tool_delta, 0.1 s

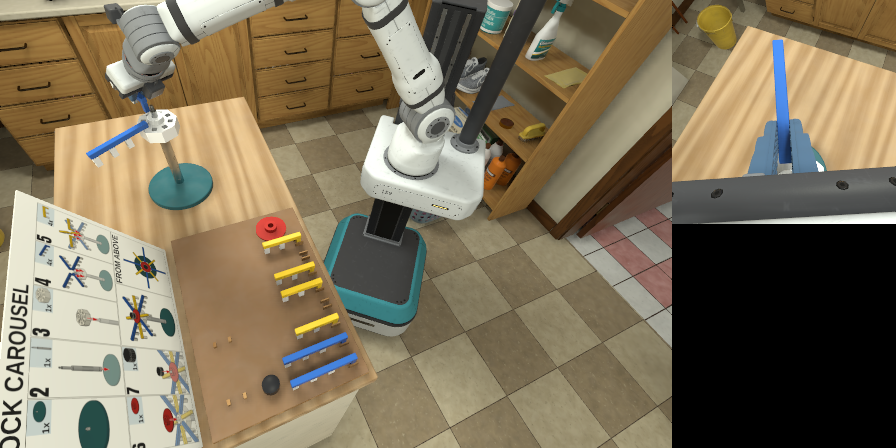R -385 467 674, -50 76 41, 62 0 78, 11. Base. Camera 1605, 7 80 60, 100 -9 0

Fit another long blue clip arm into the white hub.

R492500510500500500489 B500500500
